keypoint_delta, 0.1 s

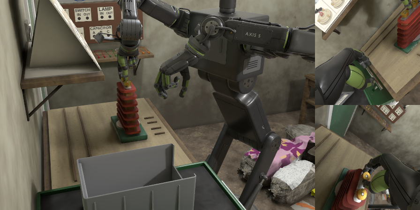R -127 410 1214, -2 100 1, -20 -2 98, 17, tips 12 32 123, 24 63 126, 6 65 125, -10 43 55, -22 42 50. L 43 377 962, 0 100 0, 100 0 4, 35, tips 15 -22 125, 24 -72 125, 6 -72 125, -10 -40 66, -21 -39 60. Base. Camera 630, 0 40 92, 100 1 0

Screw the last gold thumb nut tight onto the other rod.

R500499500499499513505500484t506519494i498490496m500491496r500500500l500500500 L501500500495500500504500500t500500500i500501500m500500500r500500499l499500499 B500500500
